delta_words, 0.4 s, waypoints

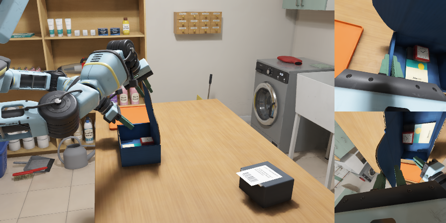R -81 316 1091, 33 80 50, -86 47 -19, 24. L -160 504 1211, 70 69 15, 21 -1 -98, 9. Base. Camera 573, 0 34 94, 100 0 0

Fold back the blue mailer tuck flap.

R left 1 down 1 tipaway 0 close 24 L down 4 tipaway 0 close 9 B500500500
